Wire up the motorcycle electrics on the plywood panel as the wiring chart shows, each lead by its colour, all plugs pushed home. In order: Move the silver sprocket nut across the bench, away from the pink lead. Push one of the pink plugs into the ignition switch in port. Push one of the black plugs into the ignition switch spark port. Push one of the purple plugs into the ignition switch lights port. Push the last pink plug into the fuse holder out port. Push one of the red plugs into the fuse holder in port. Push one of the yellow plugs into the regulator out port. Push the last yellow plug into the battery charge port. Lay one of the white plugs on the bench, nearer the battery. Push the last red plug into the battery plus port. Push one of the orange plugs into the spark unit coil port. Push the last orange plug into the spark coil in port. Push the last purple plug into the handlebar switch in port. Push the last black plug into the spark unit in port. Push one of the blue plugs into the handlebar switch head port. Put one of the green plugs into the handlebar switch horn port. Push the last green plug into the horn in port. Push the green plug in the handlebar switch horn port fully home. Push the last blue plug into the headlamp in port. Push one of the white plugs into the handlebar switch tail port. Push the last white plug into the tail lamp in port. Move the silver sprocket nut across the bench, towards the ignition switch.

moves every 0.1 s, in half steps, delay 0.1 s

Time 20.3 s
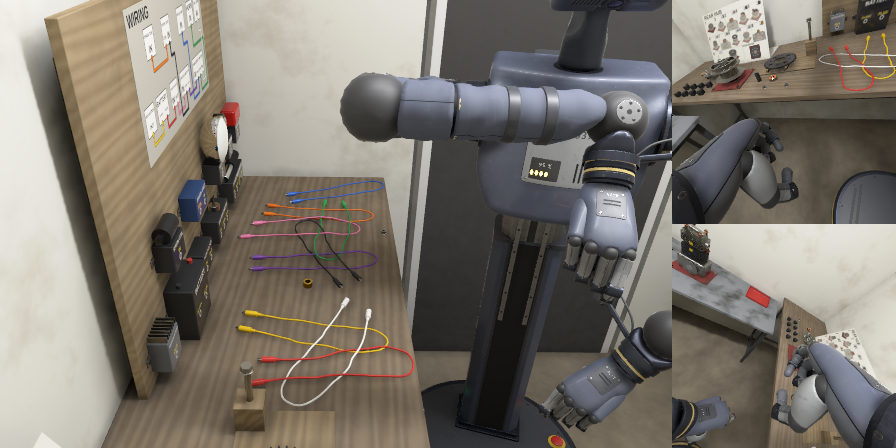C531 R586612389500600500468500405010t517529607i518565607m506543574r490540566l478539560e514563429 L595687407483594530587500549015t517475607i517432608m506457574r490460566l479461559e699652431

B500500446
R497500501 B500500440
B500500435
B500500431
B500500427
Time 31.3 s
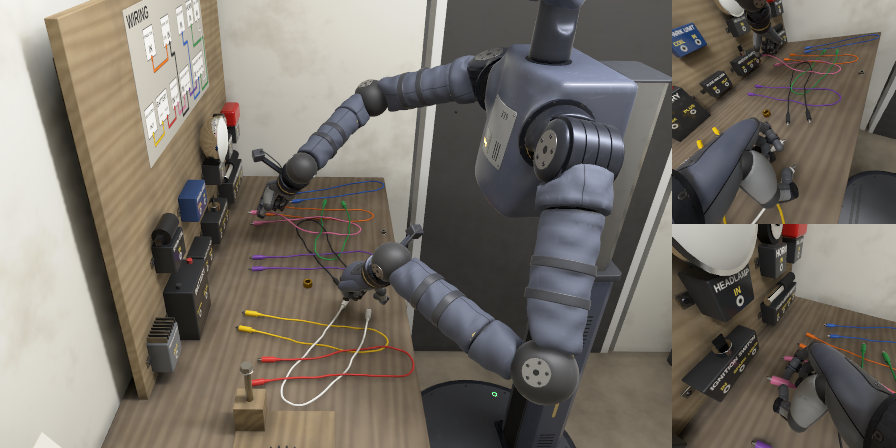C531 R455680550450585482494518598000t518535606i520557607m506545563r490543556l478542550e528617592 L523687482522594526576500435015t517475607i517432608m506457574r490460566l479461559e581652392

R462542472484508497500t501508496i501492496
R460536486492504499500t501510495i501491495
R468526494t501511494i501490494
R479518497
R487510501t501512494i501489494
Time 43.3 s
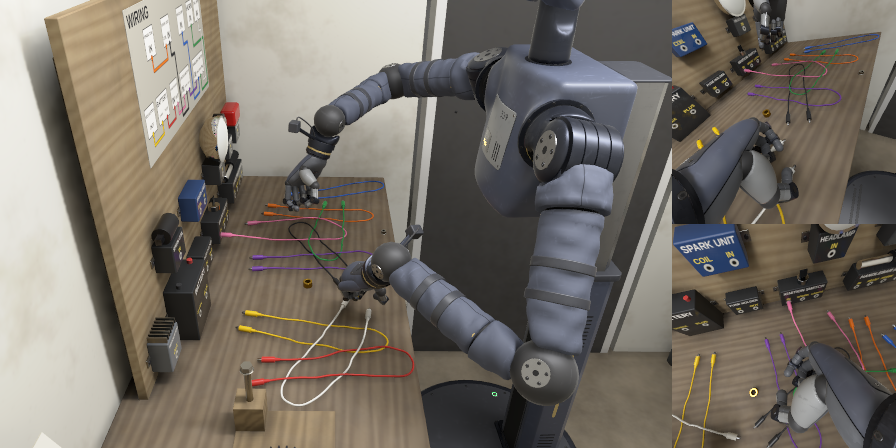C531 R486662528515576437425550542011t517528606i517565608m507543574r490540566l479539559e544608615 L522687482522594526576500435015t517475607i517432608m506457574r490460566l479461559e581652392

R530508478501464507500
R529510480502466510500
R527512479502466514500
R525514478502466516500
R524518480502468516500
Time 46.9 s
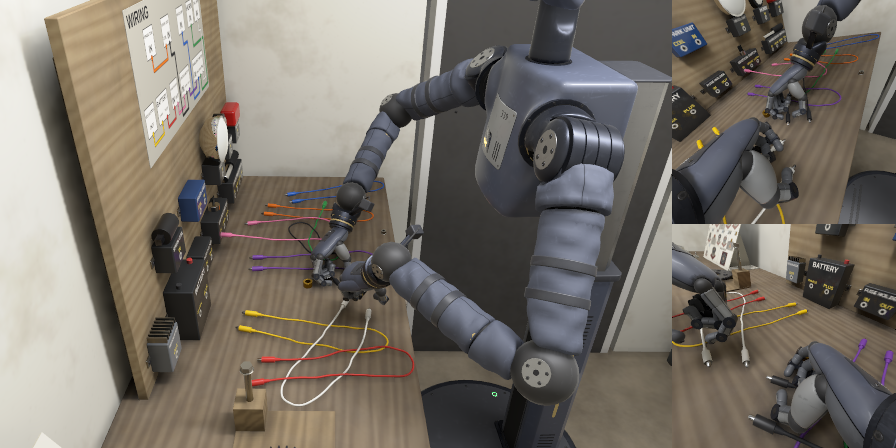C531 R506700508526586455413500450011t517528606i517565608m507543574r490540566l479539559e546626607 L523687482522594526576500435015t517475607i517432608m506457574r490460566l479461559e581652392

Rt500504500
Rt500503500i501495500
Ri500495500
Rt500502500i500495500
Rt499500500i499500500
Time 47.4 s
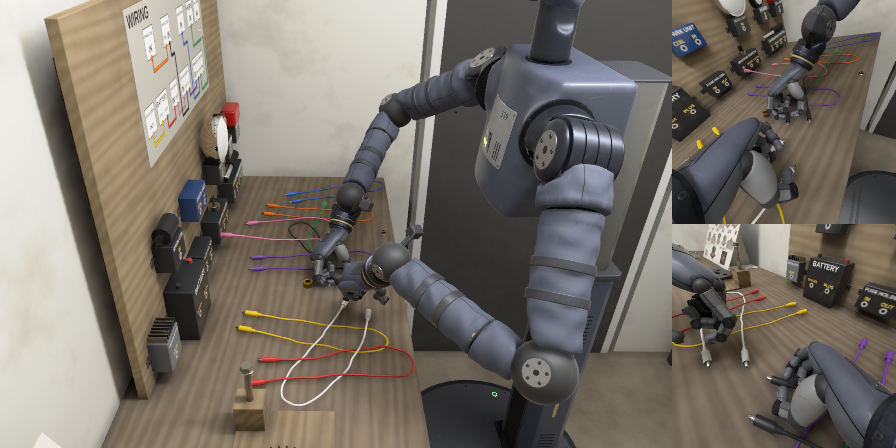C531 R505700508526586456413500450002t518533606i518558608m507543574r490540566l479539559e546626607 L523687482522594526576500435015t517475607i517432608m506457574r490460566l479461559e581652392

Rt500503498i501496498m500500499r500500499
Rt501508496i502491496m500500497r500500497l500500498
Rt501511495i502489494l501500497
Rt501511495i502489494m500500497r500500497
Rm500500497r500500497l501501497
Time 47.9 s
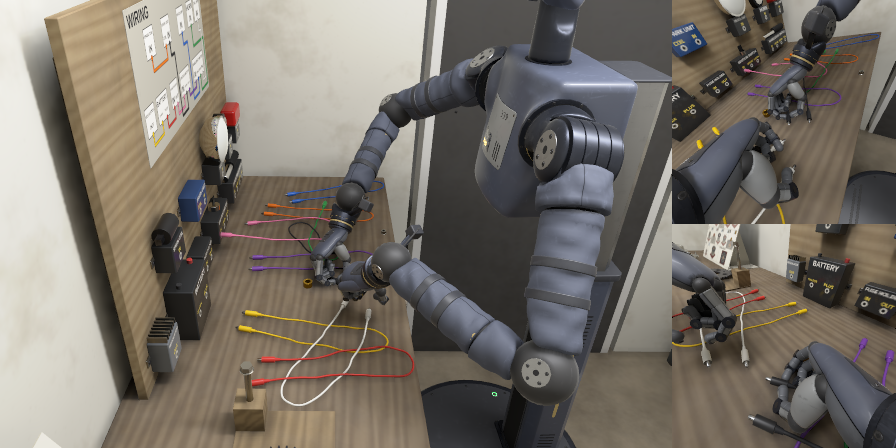C531 R505701508526586456413500450000t518534606i519556607m507543571r490540563l479539557e546626607 L522687482522594526576500435015t517475607i517432608m506457574r490460566l479461559e581652392

Rt501511495m500500497r500500497
Rm500500497r500500497l500500498
R502500501m500500497r500500497l500500498
R502496501
R500490500t501510496i502490495m500500497r500501498l500501498
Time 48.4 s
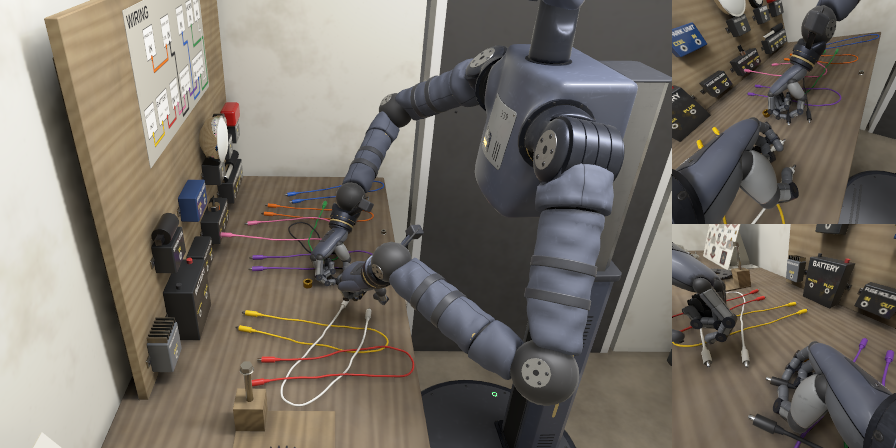C531 R506701508526586456413501450000t518535606i519556607m507543566r490540559l479539553e546626607 L522687482522594526576500435015t517475607i517432608m506457574r490460566l479461559e581652392

R500482500t501506497i501494497
R500476500t501505498m500501498r499501498
R500472500i501495497r499501499l500501499
R499472502m500501499
R500482500m500501499r500502499l500501499
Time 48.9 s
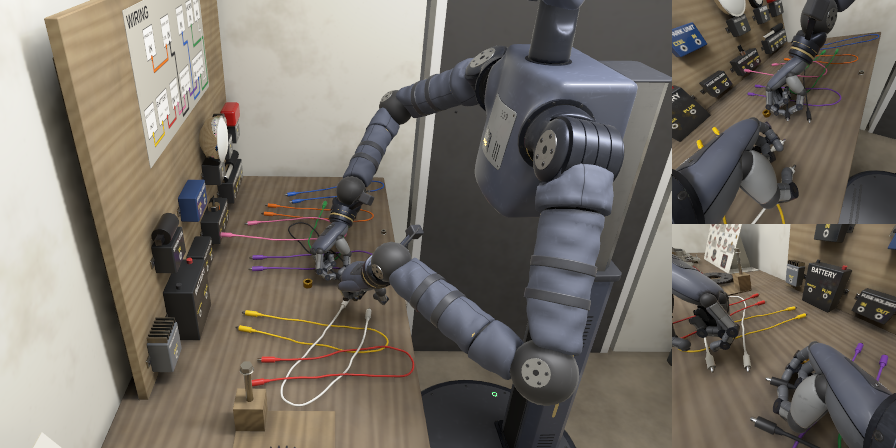C531 R506696508526586456413501450000t518534606i519556608m507544563r490541557l479541552e546624609 L522687482522594526576500435015t517475607i517432608m506457574r490460566l479461559e581652392

hold
hold
hold
R499486502500508500500
R498472504500518500500
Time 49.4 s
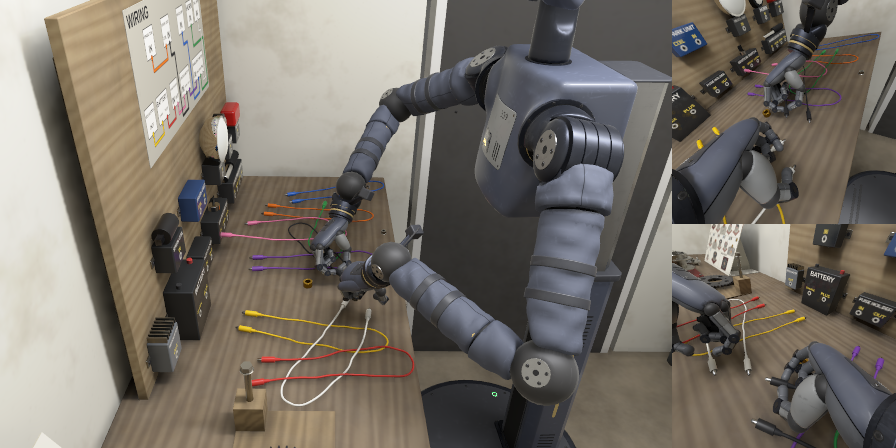C531 R506693508526586456413501450001t518534606i519556608m507545562r490543556l478542551e546623609 L522687482522594526576500435015t517475607i517432608m506457574r490460566l479461559e581652392

R496466509501526498500
R491466516503534499500
R485468519503536499500
R482472520501536498500i500494497e519510506
R479478523501536498500i500495497
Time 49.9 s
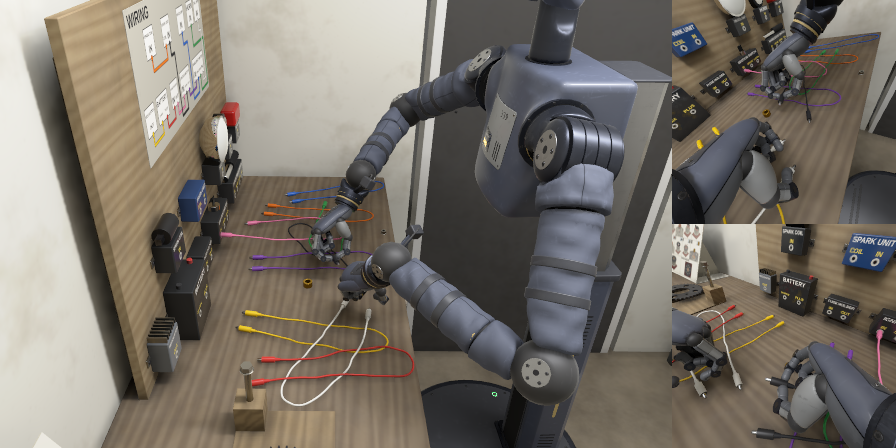C531 R503685511515586451403502474001t518534606i519556608m507545562r490543556l478542551e554627612 L522687482522594526576500435015t517475607i517432608m506457574r490460566l479461559e581652392

R478482525503536497500
R477486527502536496500
R477486527501536498500
R476490529501536498500
R474492528501536498500i501494497
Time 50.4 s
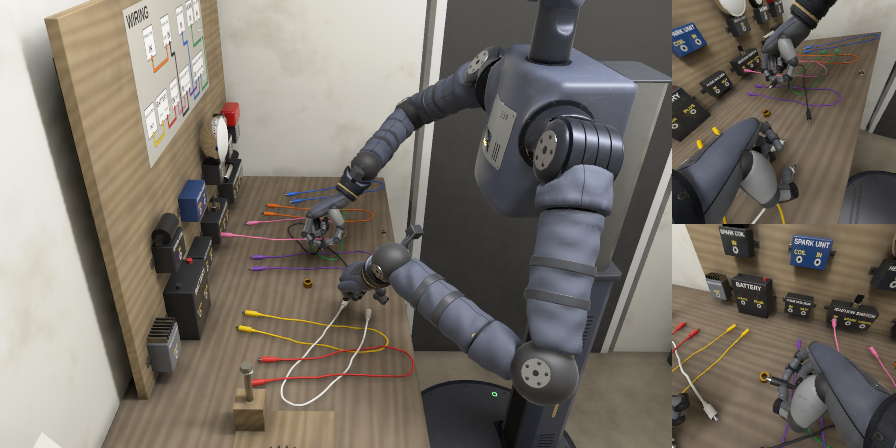C531 R495679519498586450401505512001t518534606i519556608m507545562r490543556l478542551e558631612 L522687482522594526576500435015t517475607i517432608m506457574r490460566l479461559e581652392

R474494528501536498500i501495497
R474496528501536498500
R471498531502536496500e490508487
R469498530502536496500e487508485
R469498530501536498500e488512482
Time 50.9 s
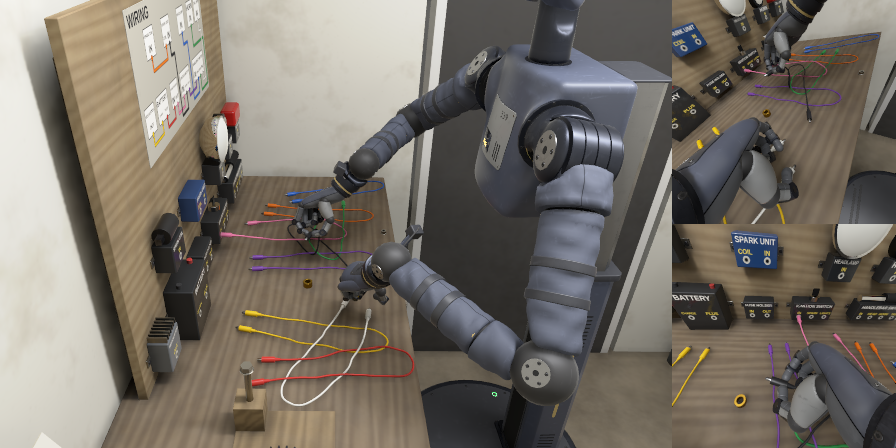C531 R487678527484587453411507545001t518534606i519556608m507545562r490543556l478542551e556634609 L522687482522594526576500435015t517475607i517432608m506457574r490460566l479461559e581652392

R470502533501536498500e488514482
R468502532499536497500e487514479
R466502531499536497500e486514476
R467504529501536498500e485512476
R466506531501536498500
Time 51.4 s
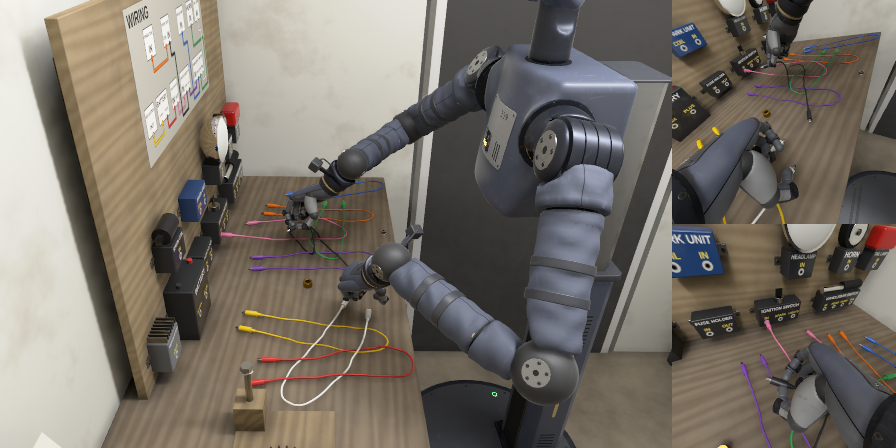C531 R477679536471587461432510572001t518534606i519556608m507545562r490543556l478542551e553638603 L522687482522594526576500435015t517475607i517432608m506457574r490460566l479461559e581652392

R464508532499536497500
R462508531499536497500
R462508531499536497500
R460510530498536499500
R460512530500536500500
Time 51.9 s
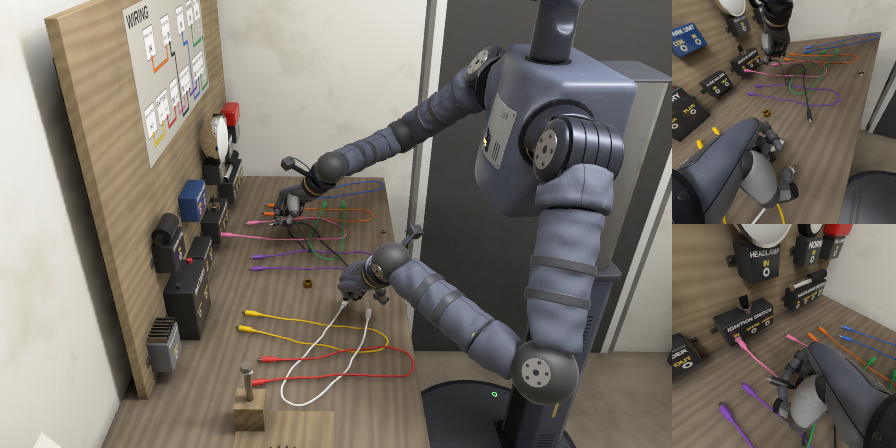C531 R467681545461588472461512591001t518534606i519556608m507545562r490543556l478542551e548641595 L522687482522594526576500435015t517475607i517432608m506457574r490460566l479461559e581652392

R458514530501536498500t500506497i501494497e470502465
R457516527499536497500t500505497i501495497
R455518526498534499500
R457520522498530499500
R461518518498522499500t500506497i501494497
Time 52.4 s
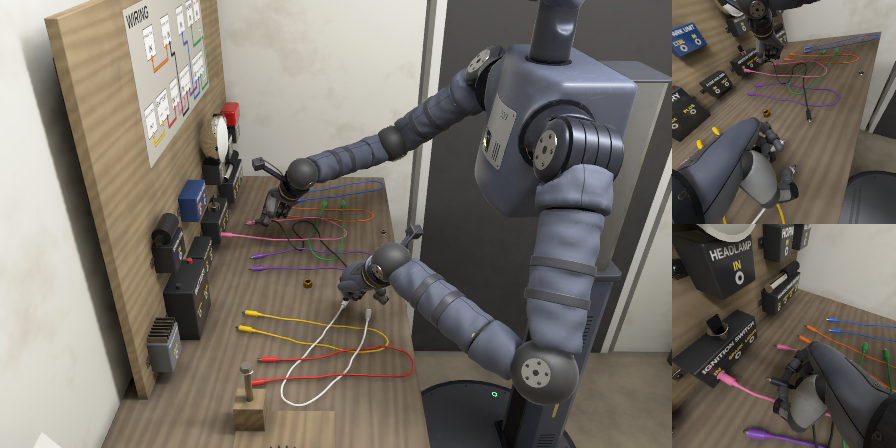C531 R454686553455588485493513599001t518534606i519556608m507545562r490543556l478542551e540642583 L522687482522594526576500435015t517475607i517432608m506457574r490460566l479461559e581652392

R466516513500512500500t500508496i501492496
R470516508t501509496i502491496
R476512505t501507496i502493496
R486508502t501506497i501494497
R493504501t500505498i500495497
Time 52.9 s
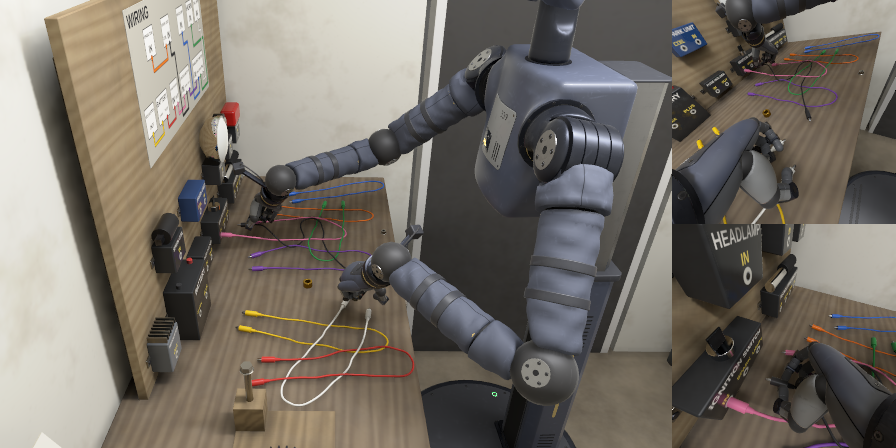C531 R446690556454588488501514599001t518535606i520556608m507545562r490543556l478542551e536640578 L522687482522594526576500435015t517475607i517432608m506457574r490460566l479461559e581652392

hold
hold
hold
hold
hold
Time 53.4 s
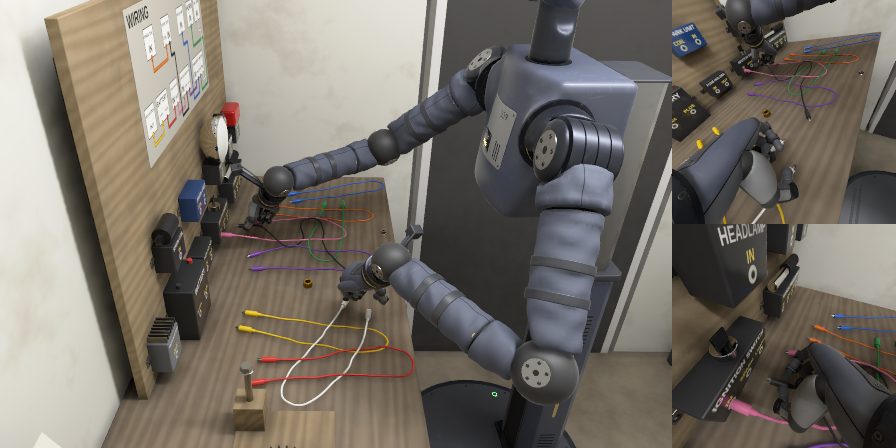C531 R445690556454588488501514599001t517534606i519556608m507545562r490543556l478542551e536640577 L522687482522594526576500435015t517475607i517432608m506457574r490460566l479461559e581652392

hold
hold
hold
hold
hold
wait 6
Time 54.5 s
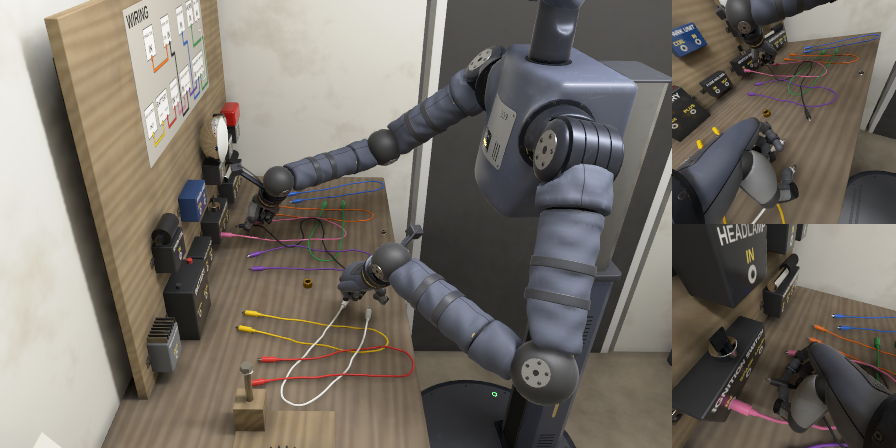C531 R445690556454588488501514599001t517534606i519556608m507545562r490543556l478542551e536640577 L522687482522594526576500435015t517475607i517432608m506457574r490460566l479461559e581652392

hold
hold
hold
hold
hold
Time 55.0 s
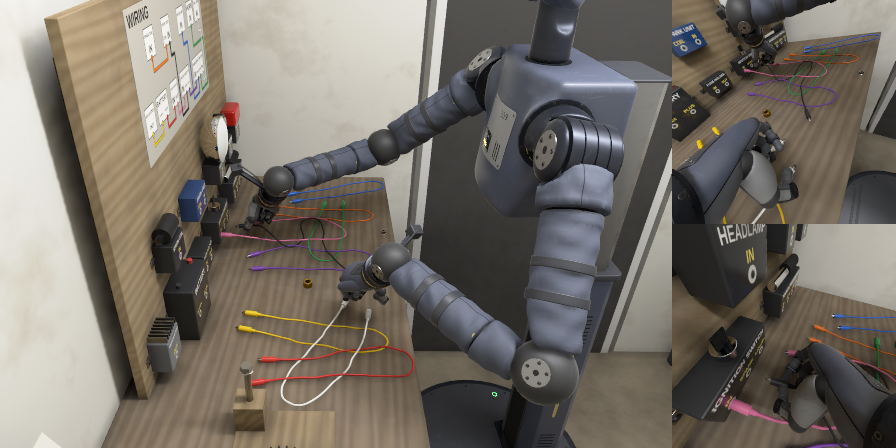C531 R445690556454588488501514599001t517534606i519556608m507545562r490543556l478542551e536640577 L522687482522594526576500435015t517475607i517432608m506457574r490460566l479461559e581652392

hold
R492500499499502502500
R481502498499506502500
R477502498501508503500
R478500499501508503500
R483500499
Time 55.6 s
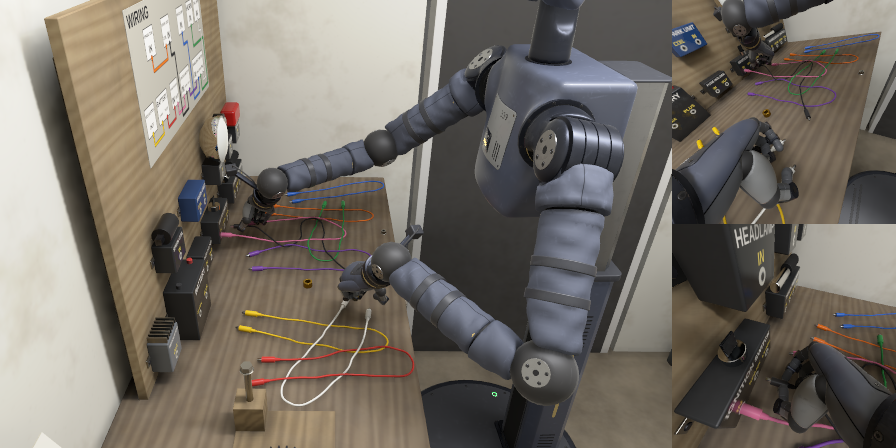C531 R441691555452587491506514599001t517534606i519556608m507545562r490543556l478542551e533639573 L522687481522594526576500435015t517475607i517432608m506457574r490460566l479461559e581652392

R487498501500502500500
R491500500
R493500501
R494500499
R494500499
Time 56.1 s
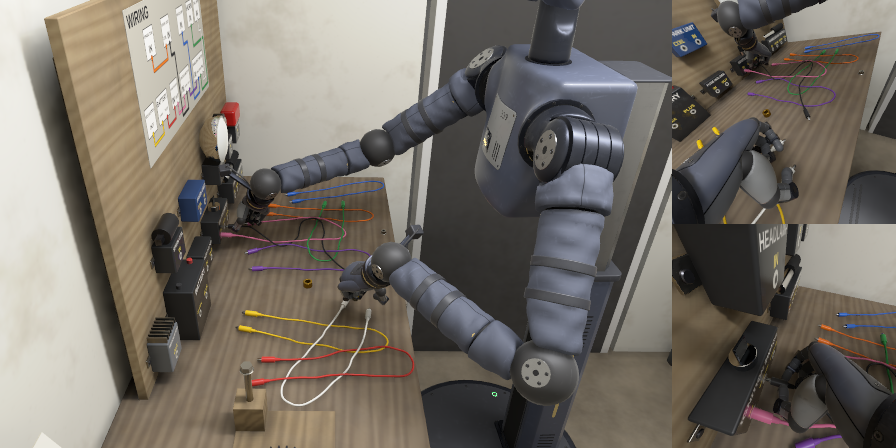C531 R438690556452587491506514599001t517534606i519556608m507545562r490543556l478542551e531638570 L522687482522594526576500435015t517475607i517432608m506457574r490460566l479461559e581652392

hold
R496498500
R496500500t502506497i501494497
R494500499t502508496i501493496
Rt502509496i502491495
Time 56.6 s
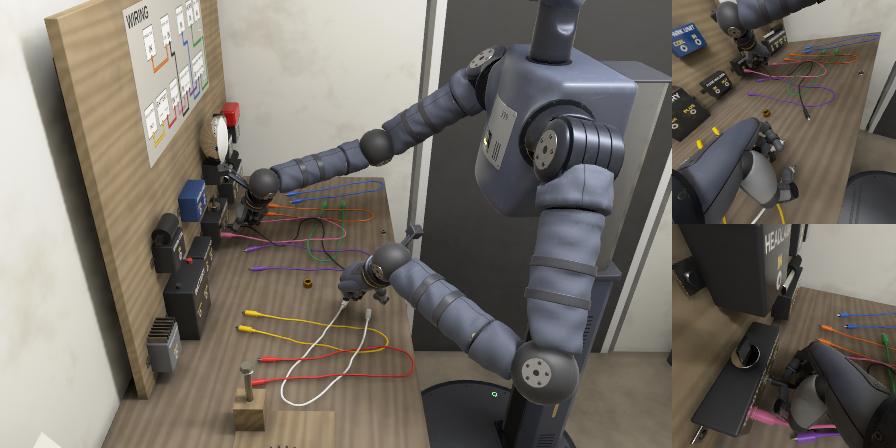C531 R437690556452587491507514599001t517535606i519556608m507545562r490543556l478542551e531637569 L523687482522594526576500435015t517475607i517432608m506457574r490460566l479461559e581652392

Rt502510495
Rt502511495i502489494
hold
Rt503511494
Ri501489493
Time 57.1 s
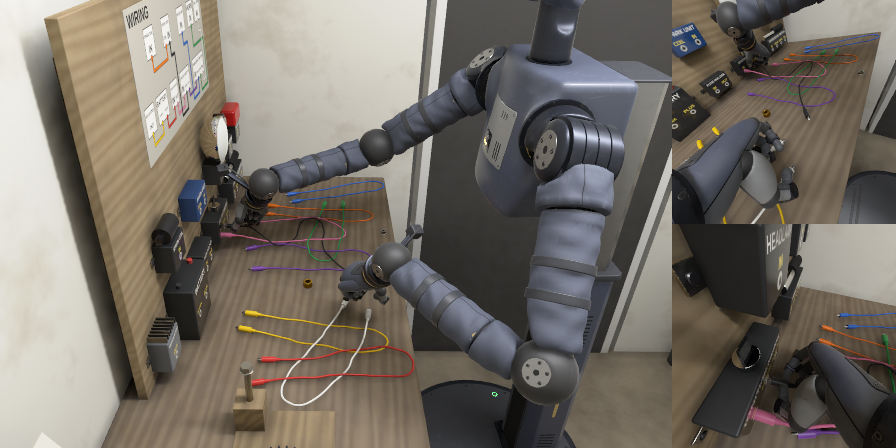C531 R437690556452587491507514599001t517535606i520556608m507545562r490543556l478542551e530637569 L523687482522594526576500435015t517475607i517432608m506457574r490460566l479461559e581652392

hold
R496500498t503514493i501486492
Rt503519489i500481487
R495498496t504520488i502481486
R492498499t504521488i504481486
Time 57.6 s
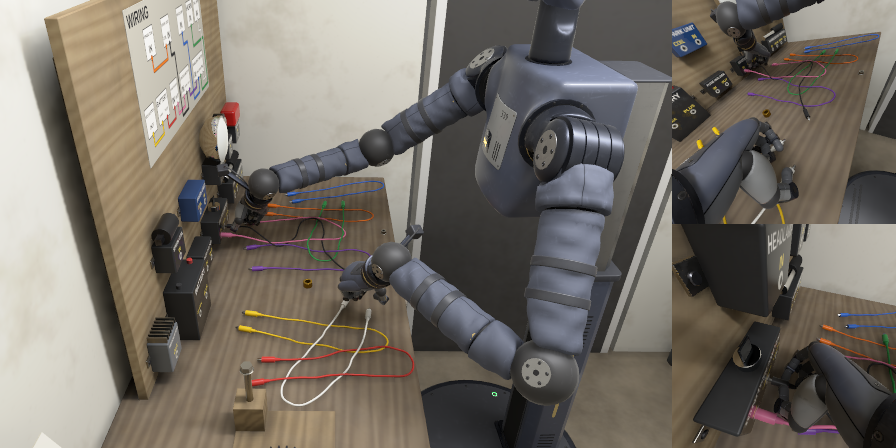C531 R437690555452587491507514599000t517535606i519556608m507545562r490543556l478542551e530637569 L523687481522594526576500435015t517475607i517432608m506457574r490460566l479461559e581652392

R486498498
R481496498
R478496499
R477496498
R477496498
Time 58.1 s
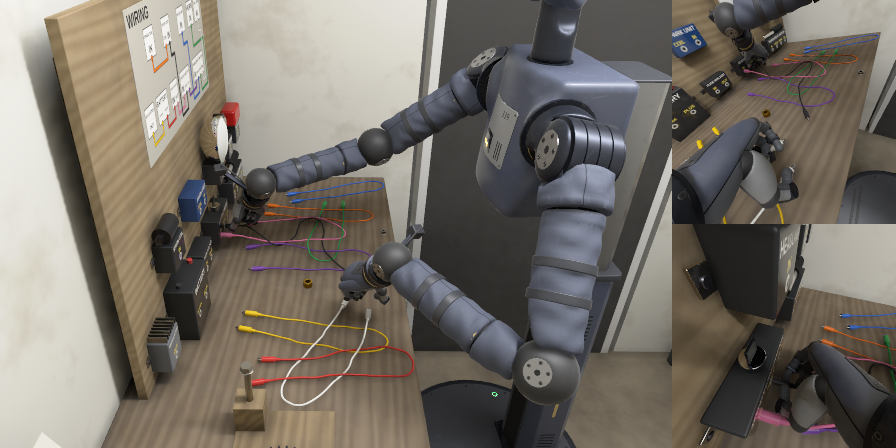C531 R435690555453588491507513599000t515536606i518556608m507545562r490543556l478542551e529636567 L523687482522594526576500435015t517475607i517432608m506457574r490460566l479461559e581652392

R479496497
hold
R485498500
R492498499
R498500499e500496511
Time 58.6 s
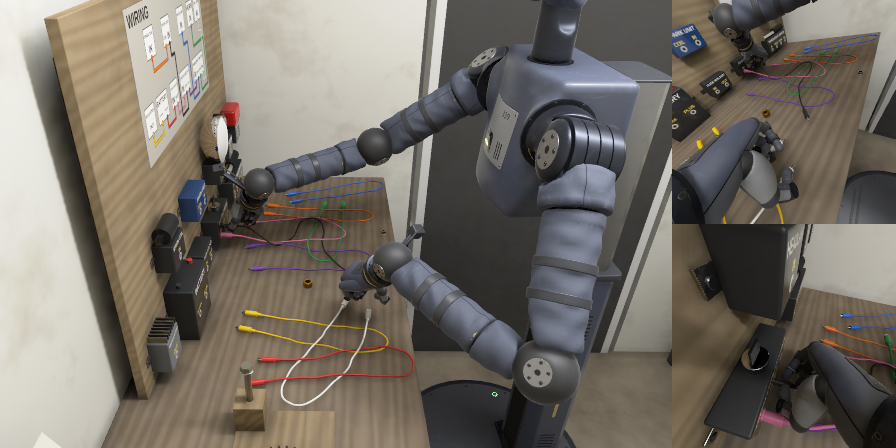C531 R435690555452587491507514599000t515536606i518556608m507545562r490543556l478542551e529636567 L523687482522594526576500435015t517475607i517432608m506457574r490460566l479461559e581652392

R503500499
R505500498
R505500498
hold
hold
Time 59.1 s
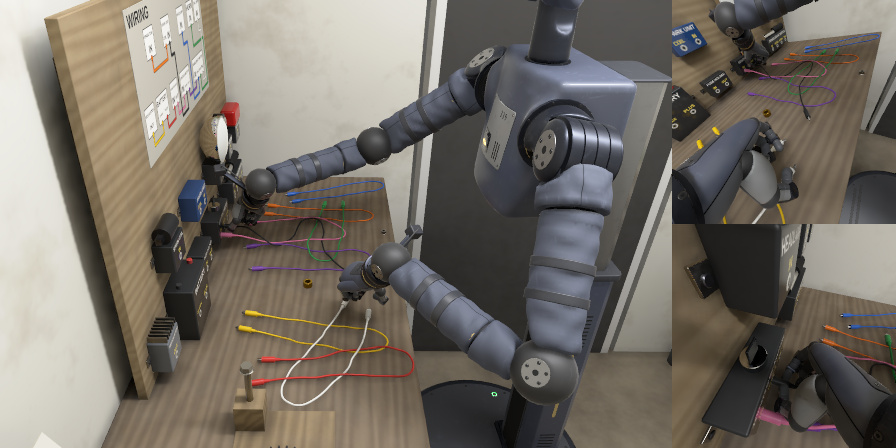C531 R435690555452587491506514599000t517536606i518556608m507545562r490543556l478542551e529636569 L522687482522594526576500435015t517475607i517432608m506457574r490460566l479461559e581652392

hold
Rt501511495i502489494
Rt499500500i500499500
R504500500t500498500i500501500
Rt501497500i500503500
R503502499t501496501i500503499
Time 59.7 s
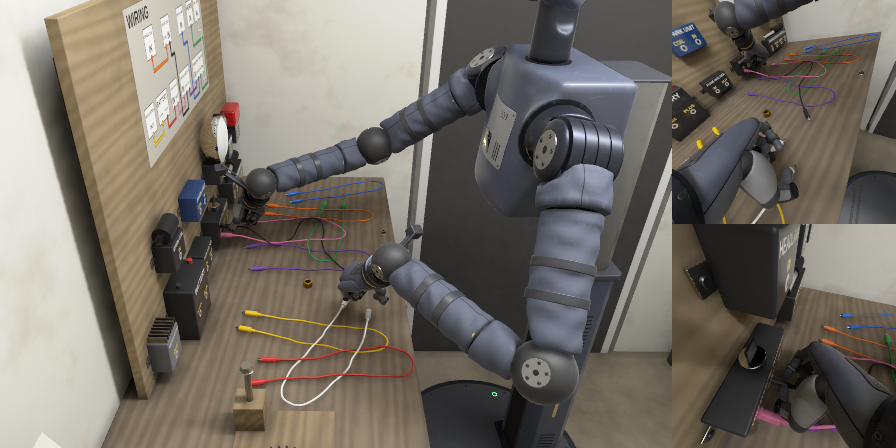C531 R436690555452587491506514599003t517533606i518558609m507545562r490543556l478542551e529636569 L522687482522594526576500435015t517475607i517432608m506457574r490460566l479461559e581652392

Rt500493500i499508499m500499503r500499502l500499501
Rt500496499m500498507r500497503l501498505
Rt500497500m500498507r500498506l500499504
Ri500501500m499500506r500499504l501498504
Rm499501505l500499504
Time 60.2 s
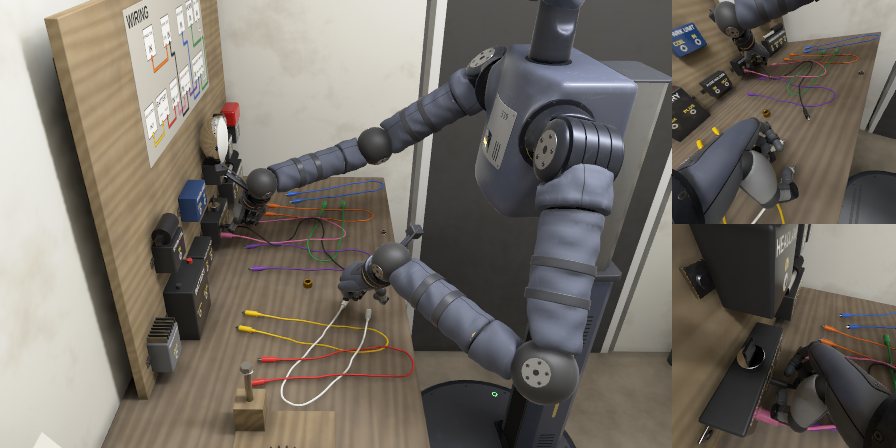C531 R436690555452587491506514599011t518529606i517566608m507543570r490540561l478540555e529636569 L523687482522594526576500435015t517475607i517432608m506457574r490460566l479461559e581652392

Ri500499500r500500502l501500504
Rm500500502r500500502
Rr500500502
Rr500500502l500500501
R503498499r500500502
R506494501
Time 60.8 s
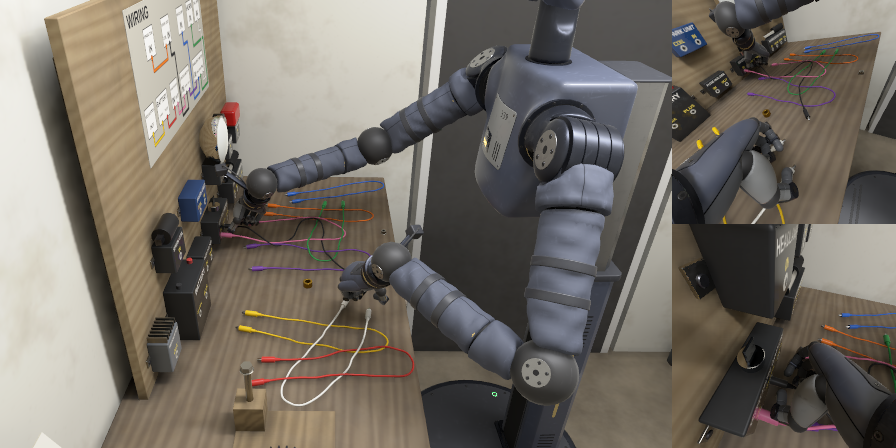C531 R436690555452587491506514599011t518529606i517565608m506543574r490540564l479539559e529636569 L522687482522594526576500435015t517475607i517432608m506457574r490460566l479461559e581652392

R510488502t499499500
R516482503t500501500
R523480502t499493500i499508499
R532478501499498497500t498487504i498517505
R536478494t497484512i497522516
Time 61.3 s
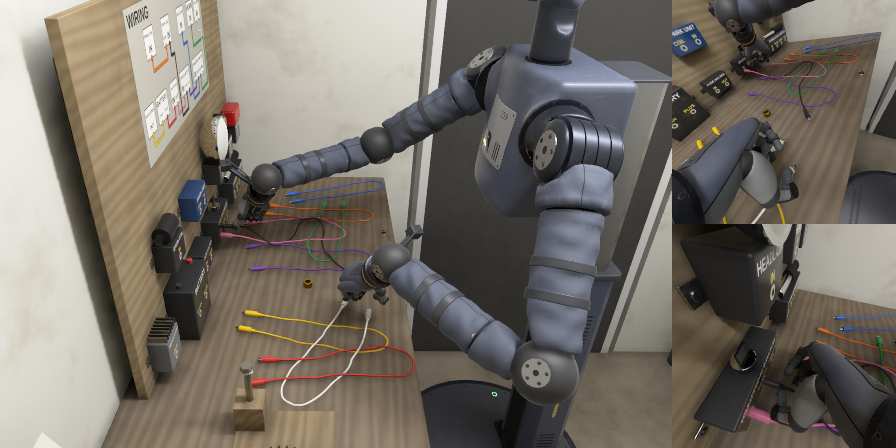C531 R441686555452587491506514599018t517524607i517570608m506543574r490540566l479539560e533638575 L522687482522594526576500435015t517475607i517432608m506457574r490460566l479461559e581652392

R538482484497496497500t499484515i499515515
R534486474498494495500i500506507
R525488468498494495500
R520490461498494495500
R517492457497496497500t500499500
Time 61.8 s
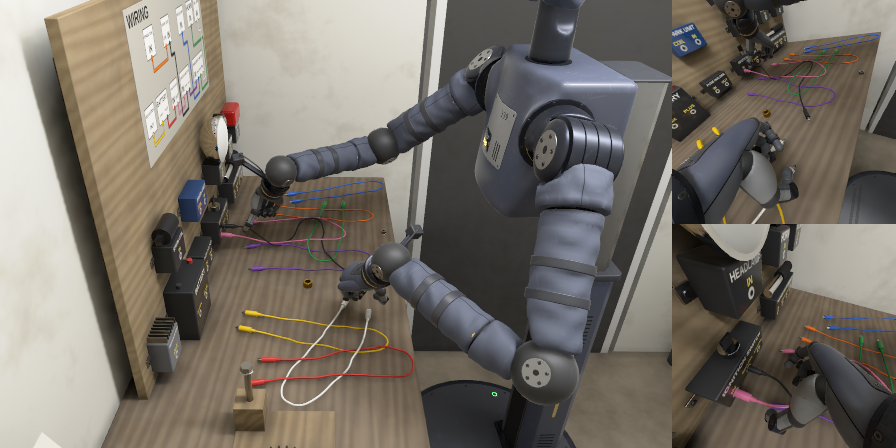C531 R449682550456589487503515599046t515505623i515589624m506543574r490540566l479539560e535640577 L522687482522594526576500435015t517475607i517432608m506457574r490460566l479461559e581652392

R512494459497496497500t500499500
R507494466e490496487
R503494473499498497500
R502498481
R503500488
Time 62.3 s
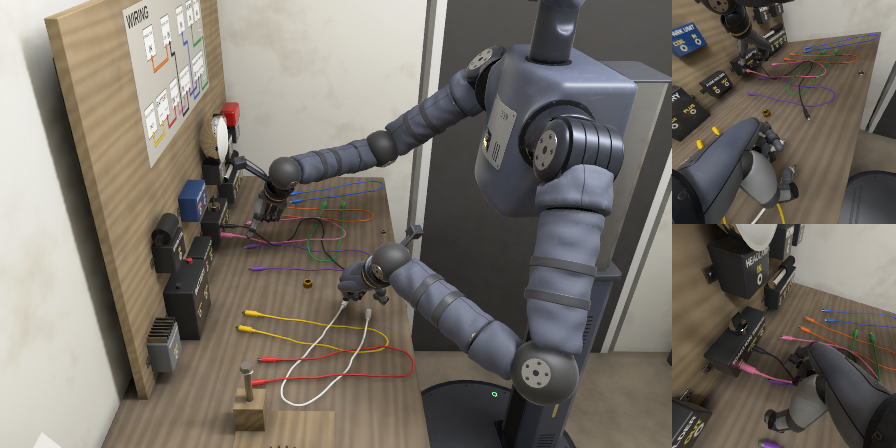C531 R452680540459590484500517599047t515504623i515589624m506543574r490540566l479539560e534640573 L522687482522594526576500435015t517475607i517432608m506457574r490460566l479461559e581652392

hold
hold
hold
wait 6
R490508502
R480518504
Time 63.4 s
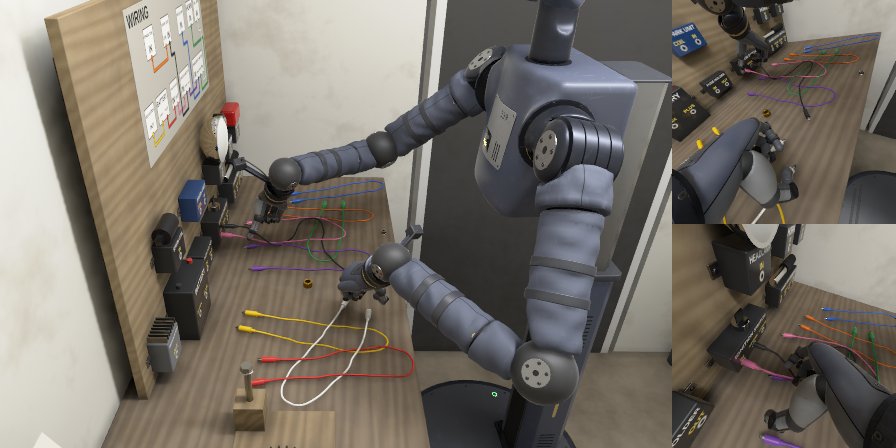C531 R453680539459590484500517599047t515504623i515589624m506543574r490540566l479539560e533640572 L522687482522594526576500435015t517475607i517432608m506457574r490460566l479461559e581652392

R483530503
R490540502
R497540501
R498534499
R498526499
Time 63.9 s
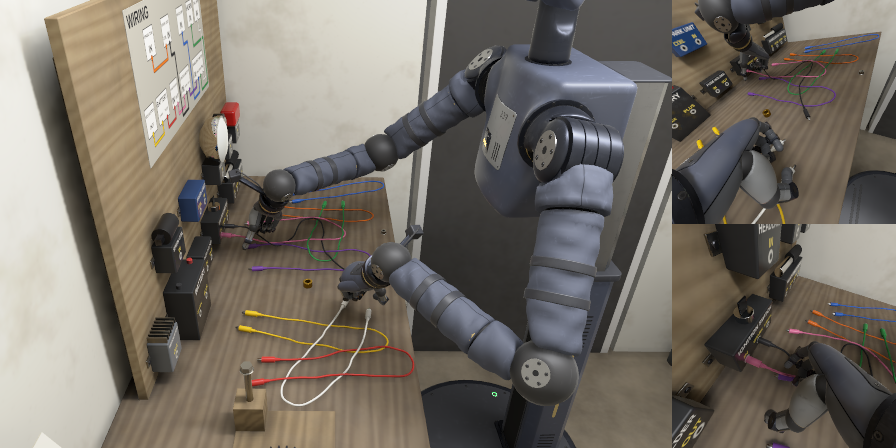C531 R449689539459590484500517599047t515504623i515589624m506543574r490540566l479539560e534641569 L522687482522594526576500435015t517475607i517432608m506457574r490460566l479461559e581652392

R500520500498500499500
R502510496494500499500
R502502490488500501500
R505496485479500502500i500501500
R506494481471500500500
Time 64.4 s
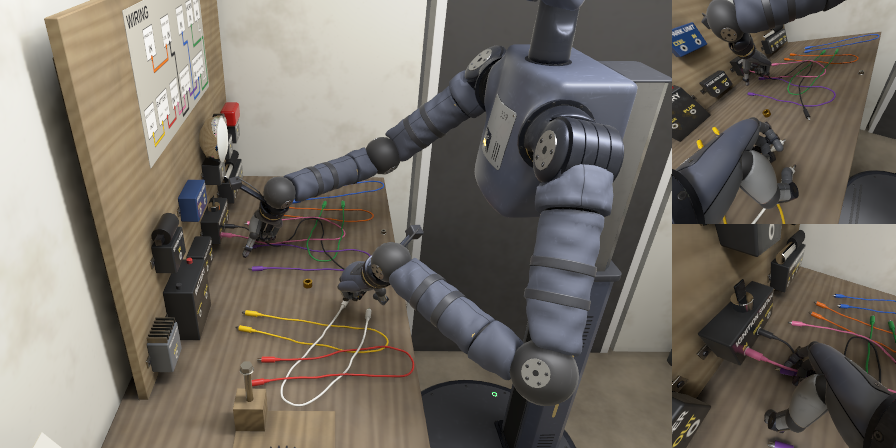C531 R449693537459589478500523597047t515504623i515589624m506543574r490540566l479539560e535643569 L522687482522594526576500435015t517475607i517432608m506457574r490460566l479461559e581652392

R506492481467500501500e513504521
R505490478467500501500
R505490478470500499500i500499500
R505492478471500500500
R506494483478500501500
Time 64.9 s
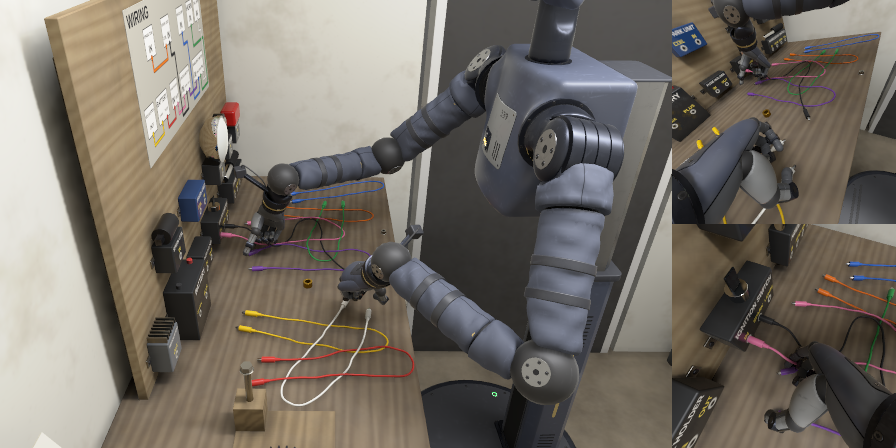C531 R451690531459580456500548587047t515504623i515590624m506543574r490540566l479539560e538645573 L522687482522594526576500435015t517475607i517432608m506457574r490460566l479461559e581652392

R507498485485500500500
R502498490
R502500496500500500500
R500500504515500500500
R500496509529500500500
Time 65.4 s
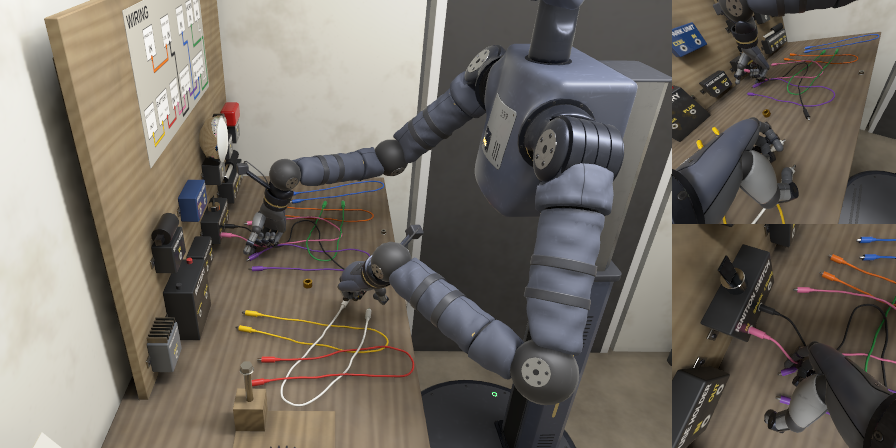C531 R452690528459575448500557582047t515504623i515590624m506543574r490540566l479539560e540646573 L522687482522594526576500435015t517475607i517432608m506457574r490460566l479461559e581652392

R502480505536500498500
R503468497538500499500
R503460493535500500500i500499500
R505458494530500501500t500501498i500496495e473478481
R507474499522494501500t500507492i501488484e485486500
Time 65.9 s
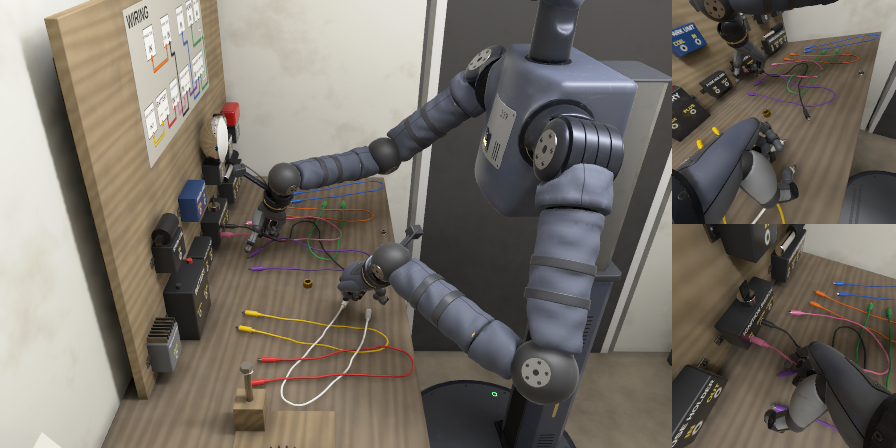C531 R453683529459588474499528596047t515504623i515589624m506543574r490540566l479539560e533641568 L522687482522594526576500435015t517475607i517432608m506457574r490460566l479461559e581652392

R509498504514486504500t501512484i501488485
R513510510511480505500t501511486i501489490
R517510512512474508500t501510492i501489497
R518508508511470509500t501509498i500496500
R518508508510470511500t500505499i500497498
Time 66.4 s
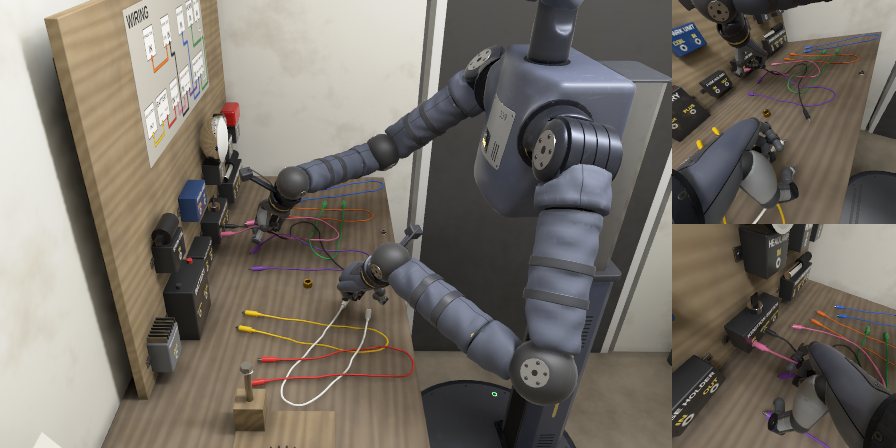C531 R455683532459589479481514597023t517520607i517574609m506543573r490540566l479539560e537642575 L522687482522594526576500435015t517475607i517432608m506457574r490460566l479461559e581652392

R517510510510472511500t500506498i501491496m500501499r500500498l500500498
R517510510510472511500t500502500i500498499m500501501r500500501l501500500
R516508507508474510500t500501500i500496498m500500501r500500501e521496540
R516506507507480510500t501506498i502487495m500500499r500500499l500500499e517494536
R515506507506486507500t500501500i499499499m500500501r500500501l499500500
